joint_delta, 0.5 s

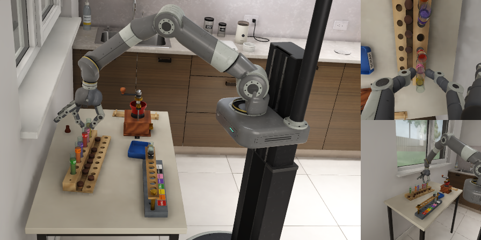R joints 25 53 -11 79 -1 53 -33, 635 -346 131, 6 -2 -100, 93 -35 7, 21, tips 0 -24 176, 30 125 157, 0 21 178, -30 125 157. Torso joints 873. Base. Camera 887 1380 1059, -33 -83 -45, -94 33 9

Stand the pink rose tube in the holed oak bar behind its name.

R501503501500501496501482t500504499i500493507m500492498r500492507 B500500500
